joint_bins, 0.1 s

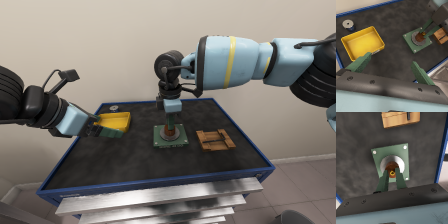R joints 145 16 -107 85 -64 84 151, 524 -51 67, 0 -1 -100, -100 -6 0, 19. L joints 121 56 -69 128 -96 74 35, 480 151 118, 49 -41 -77, -65 -76 0, 110. Torso joints 389. Base. Head -6 35. Camera 208 -9 349, 81 -9 -58, -11 -99 0

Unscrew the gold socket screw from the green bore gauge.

128 128 128 128 128 128 128 0 128 128 128 128 128 128 128 255 128 128 128 128 128 128
